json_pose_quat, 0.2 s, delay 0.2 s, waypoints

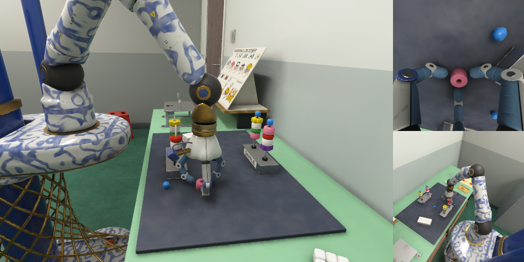R 450 -232 20, 0 0 -100, 1 100 0, 45, tips 0 -31 132, 27 16 133, -26 15 132. Base. Camera 361 -712 353, 14 93 -35, 99 -14 2
{"arm": {"position": [0.450, -0.232, 0.020], "rotation": [0.001, -0.004, -1.000, 0.000], "gripper": 0.045, "thumb": [0.000, -0.031, 0.132], "index": [0.027, 0.016, 0.133], "middle": [-0.026, 0.015, 0.132]}, "base": [0.000, 0.000, 0.000]}

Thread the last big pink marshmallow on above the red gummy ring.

{"arm": {"position": [0.450, -0.232, 0.018], "rotation": [0.000, -0.004, -1.000, 0.000], "gripper": 0.025, "thumb": [0.000, -0.020, 0.132], "index": [0.017, 0.009, 0.133], "middle": [-0.016, 0.009, 0.132]}}
